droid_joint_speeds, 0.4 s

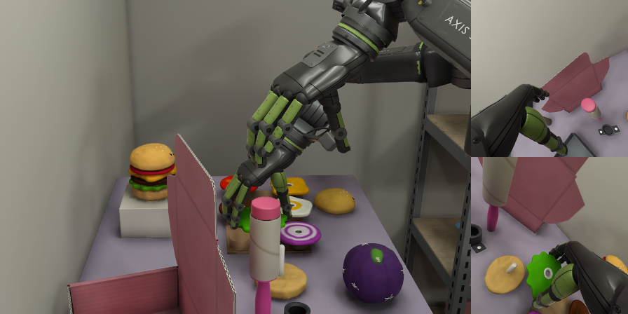R joints 74 49 -83 117 -136 74 -112, 494 -163 110, 1 0 -100, 100 7 1, 92, tips 15 -8 124, 21 99 126, 4 98 125, -13 93 121, -28 95 107. L joints 100 32 -70 97 68 -97 60, 533 114 351, 0 0 -100, -100 0 0, 96, tips 15 12 123, 21 -106 124, 4 -106 125, -13 -107 122, -28 -104 102. Torso joints 412. Base. Camera 793 759 611, -24 -90 -37, -97 26 1

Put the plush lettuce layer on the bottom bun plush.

[0.02, -0.35, -0.03, 0.08, -0.08, 0.25, 0.20, 0.20, -0.001, -0.002, 0.000, 0.000, 0.000, 0.000, 0.000, 0.000, 0.000, -0.001, 0.004, 0.000, 0.000, 0.000, 0.000, 0.00, 0.00, 0.00, 0.00, 0.00, 0.00, 0.00, 0.00, 0.000, 0.000, 0.000, 0.000, 0.000, 0.000, 0.000, 0.000, 0.000, 0.000, 0.000, 0.000, 0.000, 0.000, 0.000, 0.000, 0.000, 0.000, 0.000]
